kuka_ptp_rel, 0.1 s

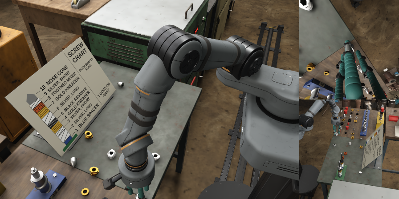R joints 13 -69 57 103 -6 24 139, 418 274 45, 0 -1 -100, -100 -3 0, 47. Torso joints 820. Base. Camera 265 612 841, 23 -67 -70, -95 -32 -1

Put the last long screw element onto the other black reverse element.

PTP_REL {A1 -0.06, A2 0.05, A3 0.54, A4 -0.22, A5 0.08, A6 -0.37, A7 0.12}
